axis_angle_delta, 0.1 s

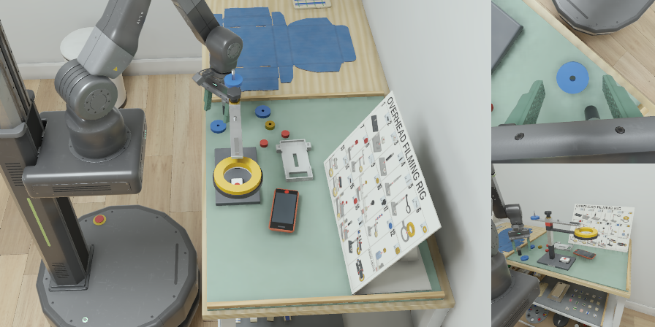R 375 145 71, -14 -14 -98, -71 71 0, 68. Base. Camera 411 -1125 1285, 2 66 -75, 100 -4 -1

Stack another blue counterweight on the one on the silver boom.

position: 0.0 -0.2 -1.7; rotation: -0.61 0.79 -0.08 0.1
base: 0.0 0.0 0.0
